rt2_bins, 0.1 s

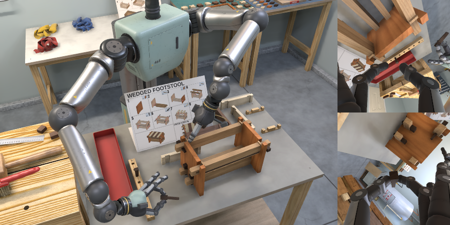R 534 -387 999, 18 90 -41, -56 43 71, 10, tips 0 -14 144, 23 88 141, 0 14 145, -23 77 146. L 453 -150 1106, -17 -42 -89, 48 -83 29, 21, tips 0 20 145, 23 -102 129, 0 -18 147, -23 -102 129. Base. Camera 1072 -790 1995, -58 49 -65, 66 75 -3

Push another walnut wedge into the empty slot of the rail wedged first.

0 131 132 128 127 102 139 255 128 128 128 128 128 128 128 128 128 128 128 128 129 126 126 135 142 149 212 128 128 128 128 128 128 128 128 128 128 128 128 128 128 128
